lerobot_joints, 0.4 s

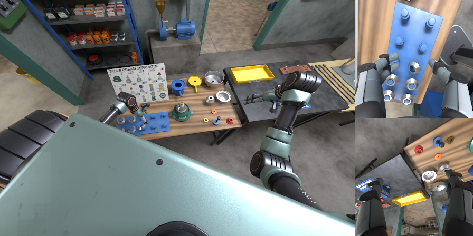R joints 31 5 91 7 -106 -94, 607 -261 335, 27 3 -96, -9 100 0, 126, tips 0 -75 146, 12 74 147, -12 74 147. L joints -13 35 101 42 -78 48, 382 366 138, 12 -16 -98, -74 -68 1, 62, tips 0 40 146, 12 -39 146, -12 -39 147. Torso joints 890. Base. Camera 112 24 872, 42 17 -89, 37 -93 0
{"right_j1.pos": 30.6, "right_j2.pos": 5.2, "right_j3.pos": 91.3, "right_j4.pos": 6.9, "right_j5.pos": -106.1, "right_j6.pos": -94.5, "right_grip.pos": 100, "right_thumb_x.pos": 0.0, "right_thumb_y.pos": -74.9, "right_thumb_z.pos": 145.6, "right_index_x.pos": 11.5, "right_index_y.pos": 73.7, "right_index_z.pos": 146.7, "right_middle_x.pos": -11.5, "right_middle_y.pos": 73.7, "right_middle_z.pos": 146.7, "left_j1.pos": -13.5, "left_j2.pos": 34.7, "left_j3.pos": 101.2, "left_j4.pos": 41.9, "left_j5.pos": -77.7, "left_j6.pos": 47.9, "left_grip.pos": 49, "left_thumb_x.pos": 0.0, "left_thumb_y.pos": 40.0, "left_thumb_z.pos": 145.7, "left_index_x.pos": 11.5, "left_index_y.pos": -39.0, "left_index_z.pos": 146.5, "left_middle_x.pos": -11.5, "left_middle_y.pos": -39.5, "left_middle_z.pos": 146.8, "t1.pos": 890.4, "forward.pos": 0.0, "left.pos": 0.0, "turn_left.pos": 0.0}

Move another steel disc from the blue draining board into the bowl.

{"right_j1.pos": 30.6, "right_j2.pos": 5.2, "right_j3.pos": 91.2, "right_j4.pos": 6.9, "right_j5.pos": -106.1, "right_j6.pos": -94.5, "right_grip.pos": 100, "right_thumb_x.pos": 0.0, "right_thumb_y.pos": -74.9, "right_thumb_z.pos": 145.6, "right_index_x.pos": 11.5, "right_index_y.pos": 73.6, "right_index_z.pos": 146.8, "right_middle_x.pos": -11.5, "right_middle_y.pos": 73.6, "right_middle_z.pos": 146.8, "left_j1.pos": -12.4, "left_j2.pos": 42.6, "left_j3.pos": 90.9, "left_j4.pos": 63.3, "left_j5.pos": -75.4, "left_j6.pos": 11.1, "left_grip.pos": 50, "left_thumb_x.pos": 0.0, "left_thumb_y.pos": 40.2, "left_thumb_z.pos": 145.8, "left_index_x.pos": 11.5, "left_index_y.pos": -39.4, "left_index_z.pos": 146.5, "left_middle_x.pos": -11.5, "left_middle_y.pos": -39.9, "left_middle_z.pos": 146.8, "t1.pos": 890.4, "forward.pos": -0.1, "left.pos": 0.0, "turn_left.pos": 0.0}
